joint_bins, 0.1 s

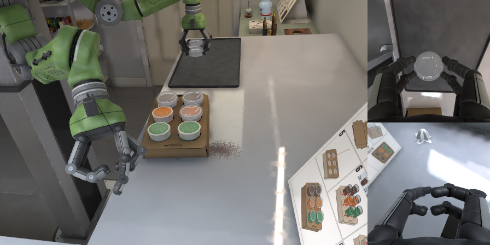R joints 36 -31 51 93 138 84 -91, 411 -528 181, 35 -61 -71, -87 -50 0, 0, tips 0 0 147, 18 11 108, -18 11 108, -18 -11 108. L joints 17 -21 50 78 128 136 -67, 421 305 86, 0 1 -100, 100 2 0, 52, tips 19 34 146, 18 -34 146, -18 -35 146, -18 34 147. Torso joints 832. Base. Camera 618 -856 545, -20 80 -56, 98 17 -9

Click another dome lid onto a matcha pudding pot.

128 128 128 128 128 128 128 0 128 128 128 128 128 128 128 128 128 128 128 128 112 127 127 132 126 131 143 71 128 126 128 128 131 128 128 131 128 128 125 128 128 128 128 128
